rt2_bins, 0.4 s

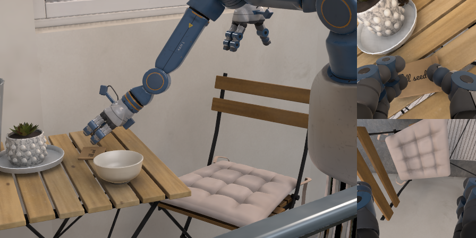R 495 57 955, 0 0 -100, 0 100 0, 115, tips 0 -72 116, 15 70 117, -15 70 117. L 542 554 755, 39 66 -64, 70 -66 -25, 26, tips 0 25 116, 15 -23 118, -15 -23 118. Camera -843 1237 1261, 79 -54 -29, -57 -82 -2

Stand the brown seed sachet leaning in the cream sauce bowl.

0 128 128 128 128 128 128 0 128 128 128 128 128 128 128 128 128 145 158 120 128 128 130 197 128 128 128 128 128 128 128 128 128
